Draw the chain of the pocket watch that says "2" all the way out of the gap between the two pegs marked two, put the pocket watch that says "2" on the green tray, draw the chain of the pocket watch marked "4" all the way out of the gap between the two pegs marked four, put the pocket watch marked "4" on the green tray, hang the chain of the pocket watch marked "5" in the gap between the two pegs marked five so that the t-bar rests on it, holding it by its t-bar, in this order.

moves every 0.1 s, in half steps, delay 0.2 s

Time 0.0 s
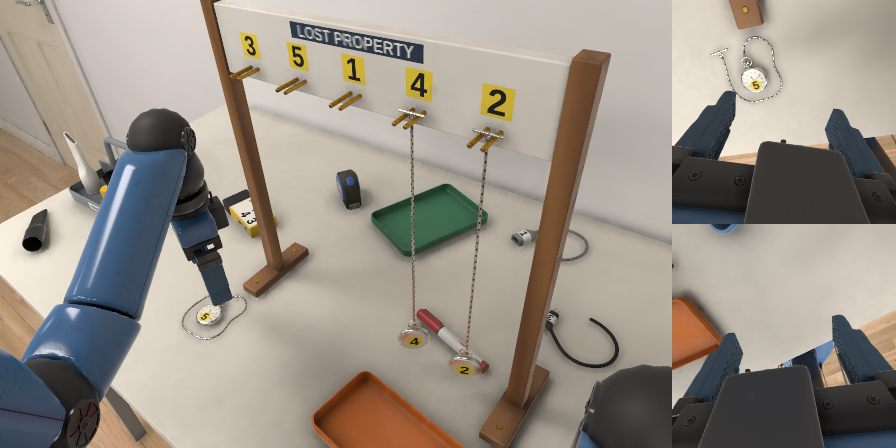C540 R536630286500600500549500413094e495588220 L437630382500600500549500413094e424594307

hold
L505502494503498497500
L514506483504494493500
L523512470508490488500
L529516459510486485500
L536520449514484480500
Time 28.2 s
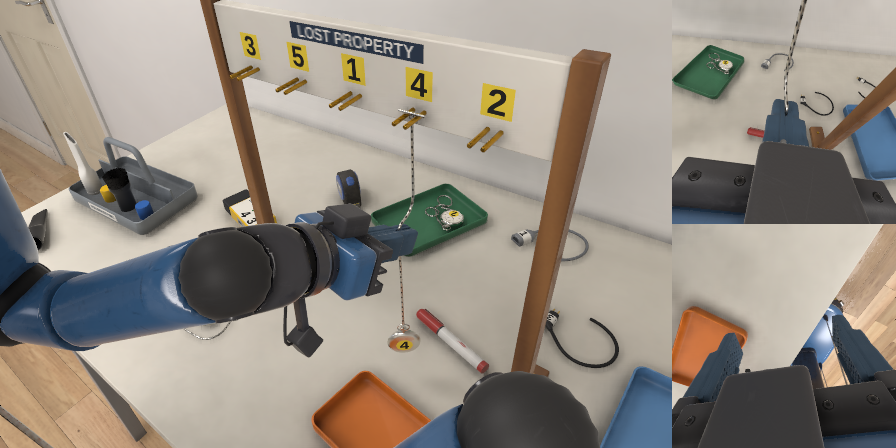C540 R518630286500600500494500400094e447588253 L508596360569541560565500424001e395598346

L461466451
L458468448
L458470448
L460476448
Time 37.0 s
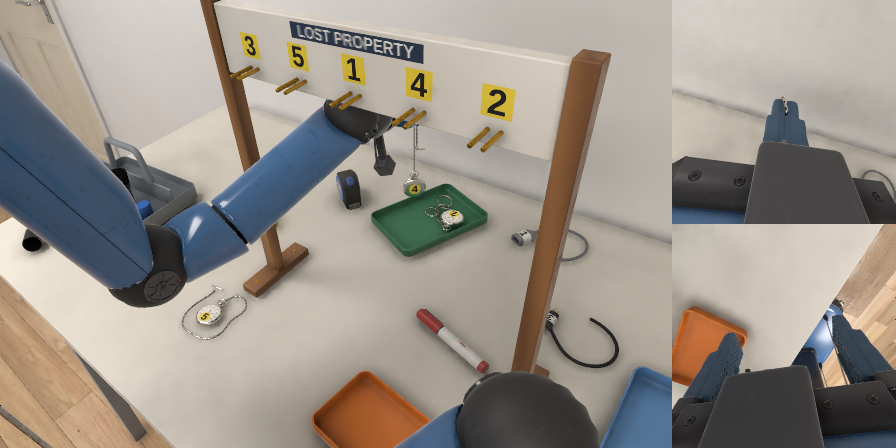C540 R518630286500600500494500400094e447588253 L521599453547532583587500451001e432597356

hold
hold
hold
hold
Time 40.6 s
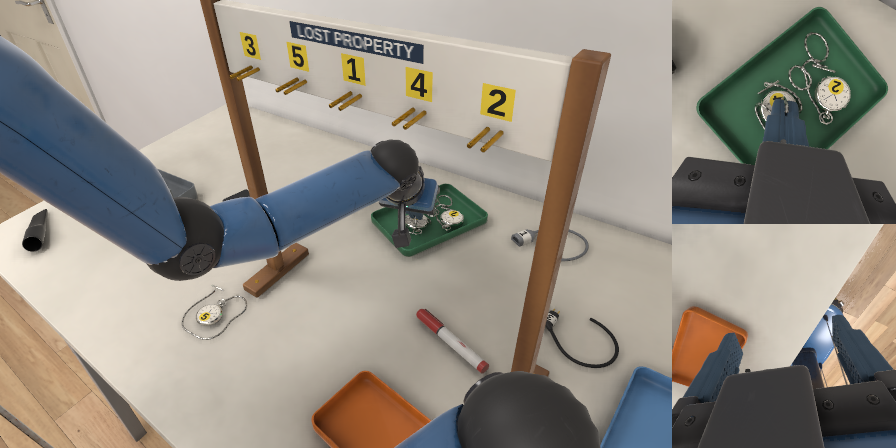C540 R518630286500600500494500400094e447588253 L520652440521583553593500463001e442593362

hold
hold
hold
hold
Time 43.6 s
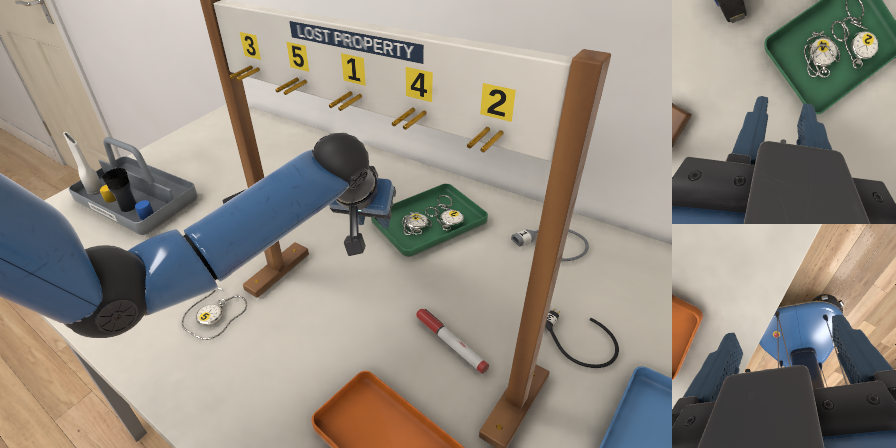C540 R504630269500600500499500400094e435588232 L497638420517584552595500470033e424593340

B476455514
B477458513
L500500500 B480463511
B484469509
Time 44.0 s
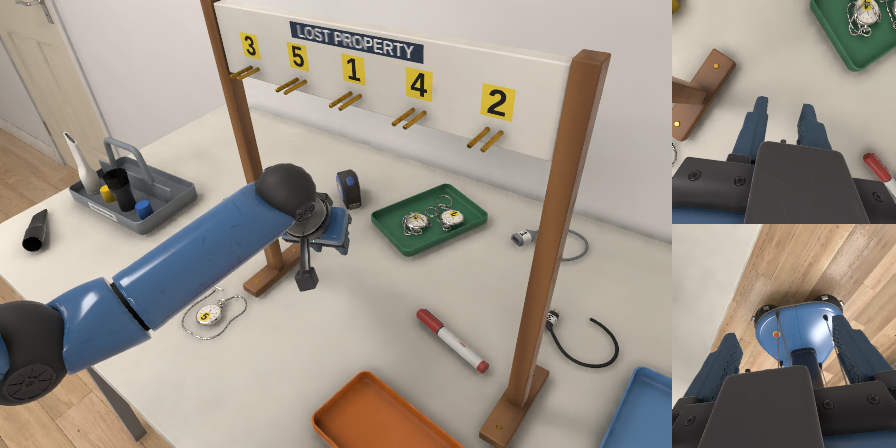C540 R494630256500600500503500400094e425588214 L481638406515584553596500474033e410593322

B488476507
B491484506
B495492503
hold
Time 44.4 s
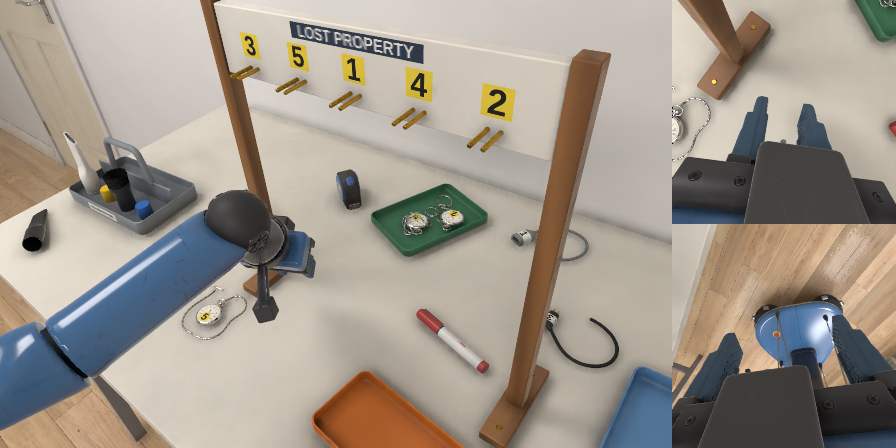C540 R485629244500600500506500400094e419588202 L468637393513584553597500477033e401593309

hold
hold
hold
hold
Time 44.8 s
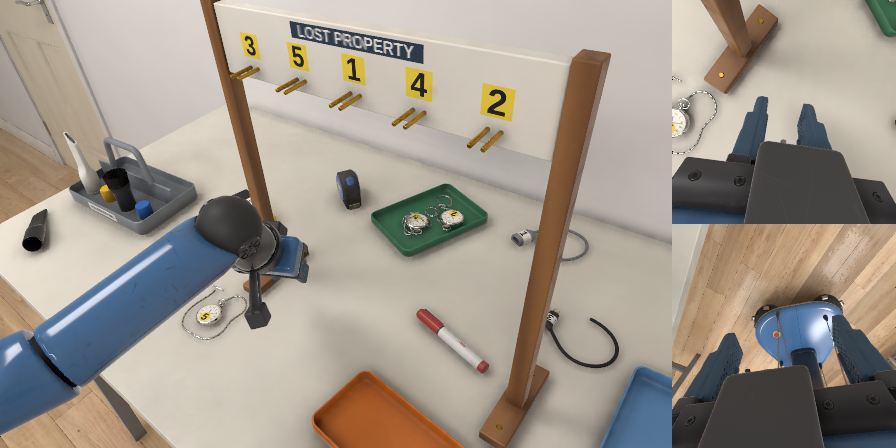C540 R484630242500600500507500400094e418588200 L466638392513584553597500477033e399593307

hold
hold
hold
hold
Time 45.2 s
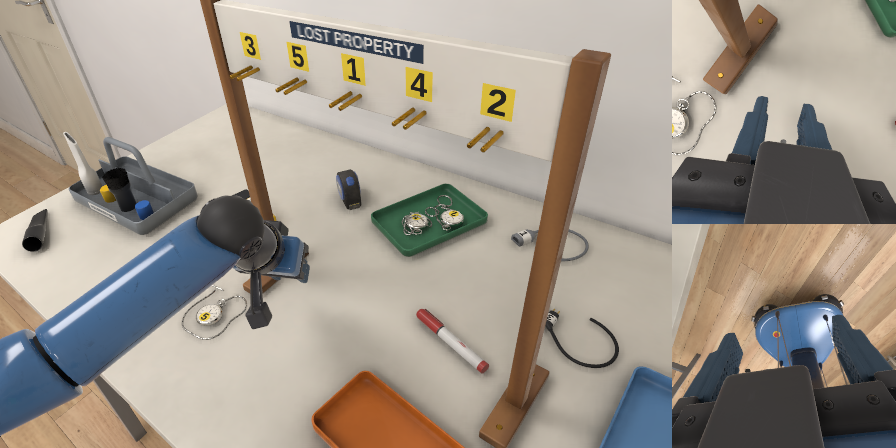C540 R484630242500600500507500400094e418588200 L466638392513584553597500477033e399593307

L499500502500500500509
L486504504494504500500
L471508509487508502500
L455512519482510506500
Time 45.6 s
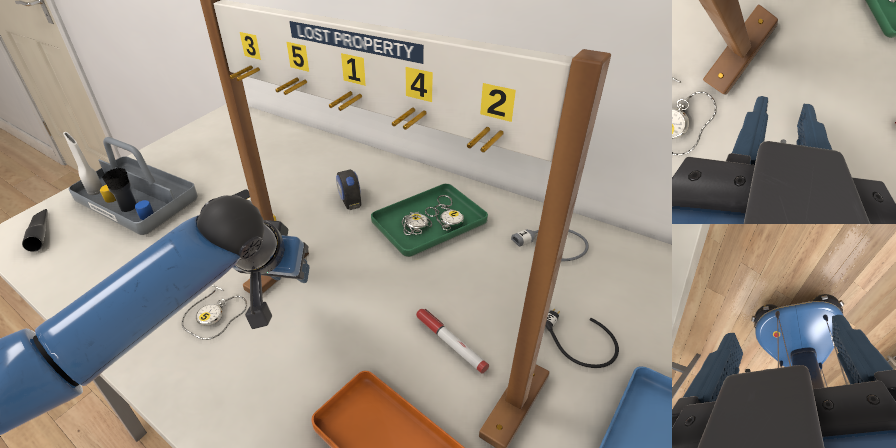C540 R484630243500600500507500400094e418588200 L466638392513584553597500477033e399593307

L442516524478514507500
L430522530472518508500
L423526532470518511500
L420526532467518514500
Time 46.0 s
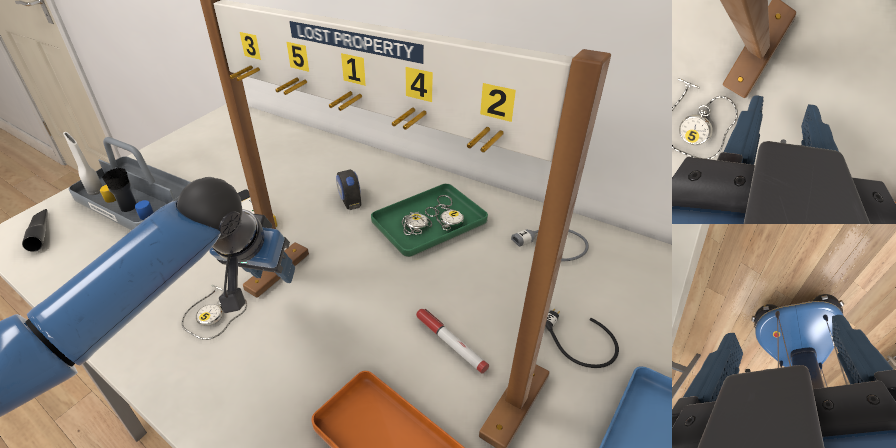C540 R484630242500600500507500400094e418588200 L456641396513590541595500470042e397593311

L420524532469520515500
L428520528473518513500
L438518523476516513500
L450514518480512512500
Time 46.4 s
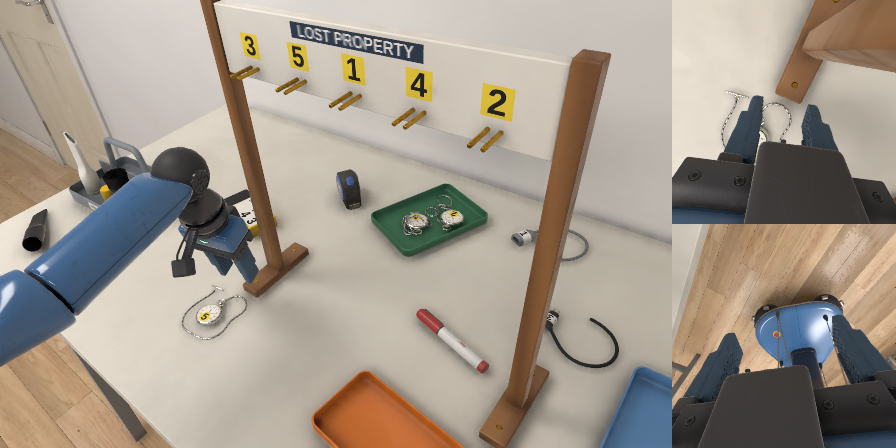C540 R484630242500600500507500400094e418588200 L439647403509598517590500456042e395588323

L464510514488508508500
L481504507493504505500
hold
hold
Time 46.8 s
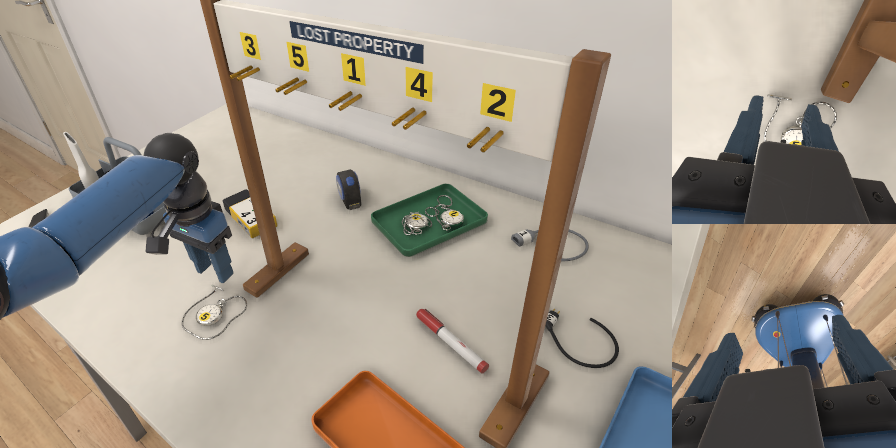C540 R484630243500600500507500400094e418588200 L428650407502600501585499447042e395581334

L501500498
L500502500
L500510500
L500520500
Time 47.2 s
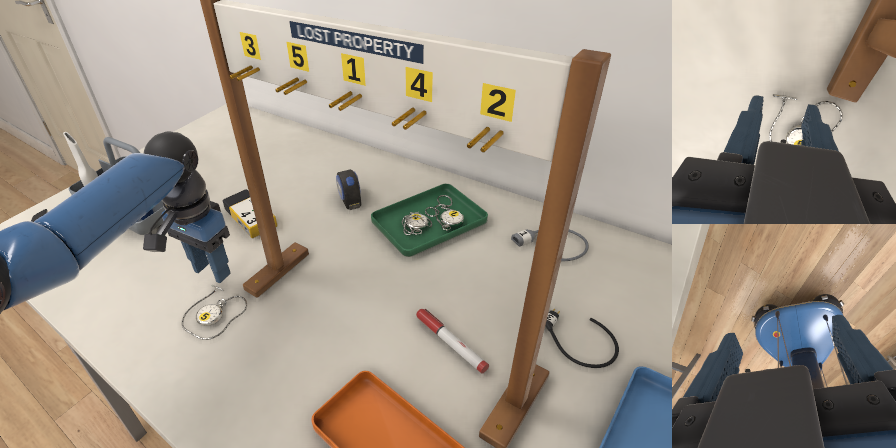C540 R484630242500600500507500400094e418588200 L427650407501600500585499447042e395581335

L500528497500498500500
L500532497
L500528497503498500500
L501522498
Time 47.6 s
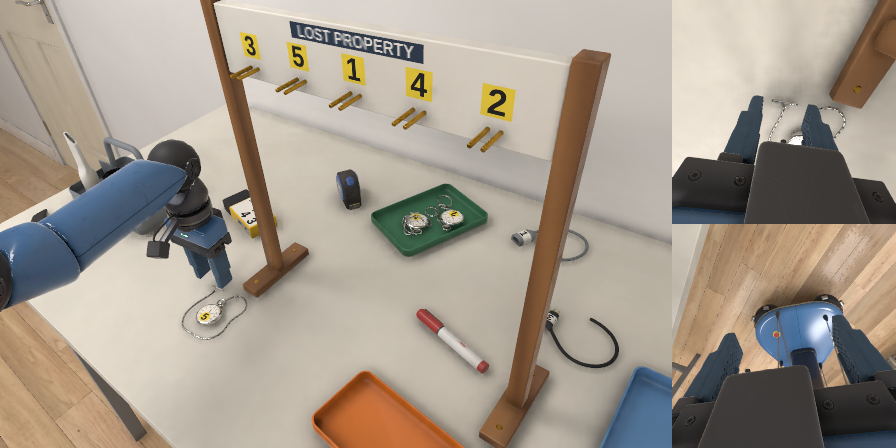C540 R484630242500600500507500400094e418588200 L427655407500600500585499447042e396580335

L500516500500498500500
L499508502
hold
L500506500
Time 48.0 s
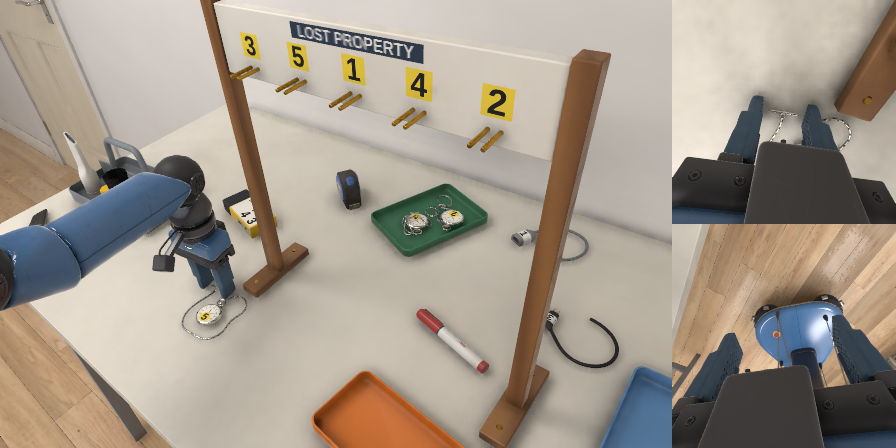C540 R484630242500600500507500400094e418588200 L428660407500600500586500449042e396579336

hold
L500506500500502500480
hold
hold
